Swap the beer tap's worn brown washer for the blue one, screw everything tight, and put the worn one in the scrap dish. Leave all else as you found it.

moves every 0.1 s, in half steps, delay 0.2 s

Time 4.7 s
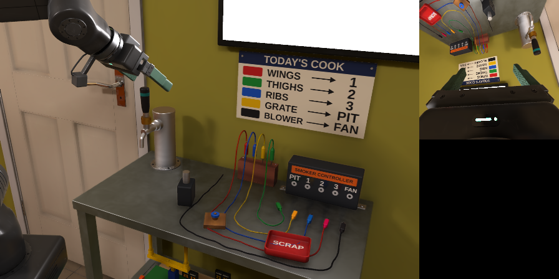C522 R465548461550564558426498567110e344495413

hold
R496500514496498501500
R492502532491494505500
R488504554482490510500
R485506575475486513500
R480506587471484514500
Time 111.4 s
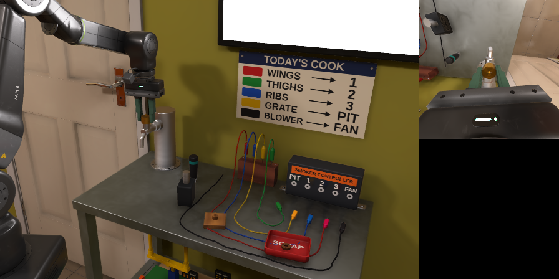C522 R449596529500600500403500526029e396500463

hold
hold
R497498497500474500500
R497498497500430500500
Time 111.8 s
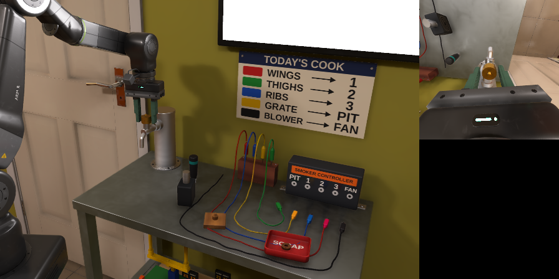C522 R449597529500600500404500527041e396501463

R497498499500400500500
R499498498500390500500
R499498498500388500500
R499498498501388502500
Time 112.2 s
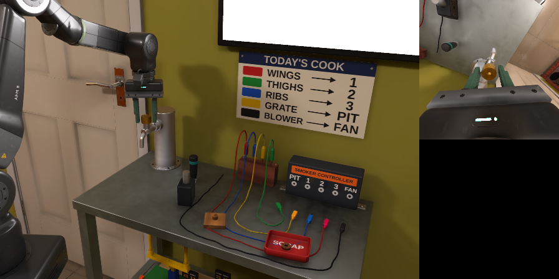C522 R449597528500600500401500483041e396500463

R497498499501388502500
R497498499500388500500
R497498499502388499500
R499498498500388500500
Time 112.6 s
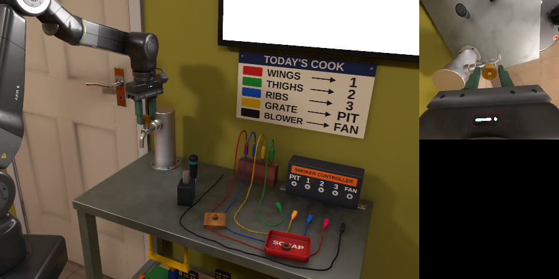C522 R449597528500600500446500416041e396501463

R499498498500388500500
R497498499500388500500
R497498499500388500500
R497498499500388500500
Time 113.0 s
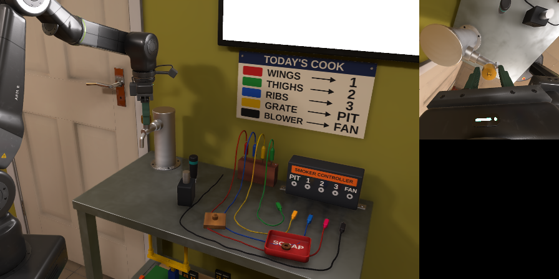C522 R449597528500600500526500403041e396501463

R499498498500388500500
R499498496500388500500
R499498496500388500500
R497498499502386499500
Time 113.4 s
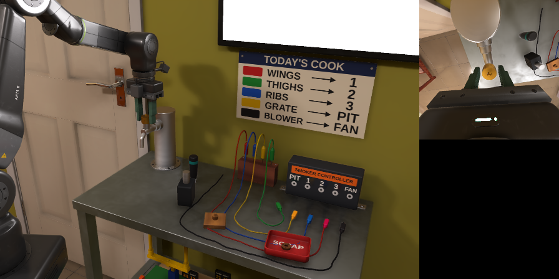C522 R449597528500600500589500454041e396501463

R497498499502386499500
R497498499500388500500
R499498498500388500500
R499498498500388500500
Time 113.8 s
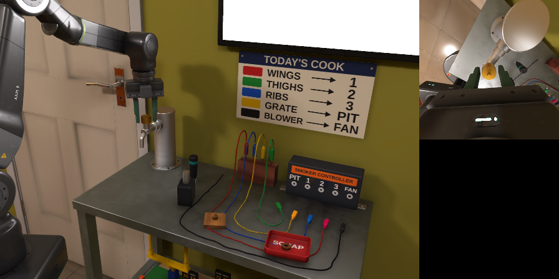C522 R449597528500600500593500536041e395500463

R499498498500388500500
R497498499500388500500
R497498499500388500500
R497498499502388499500
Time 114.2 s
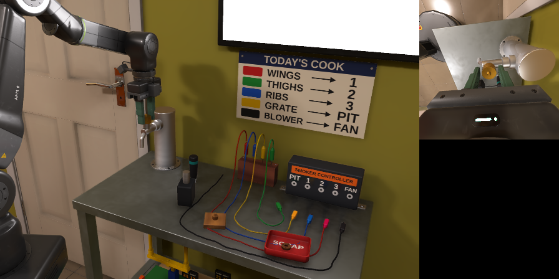C522 R449596528500600500537500593041e396500463

R499498498502388499500
R499498498500388500500
R497498499500412500500
R497498499500458500500
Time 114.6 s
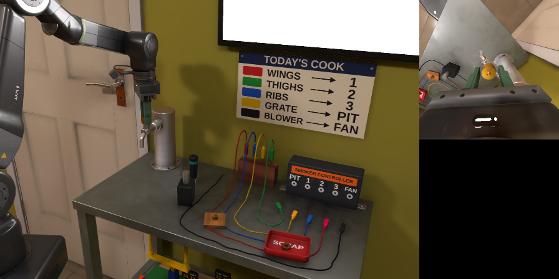C522 R449596528500600500456500590041e396500463

hold
hold
R499498498500500500460
hold
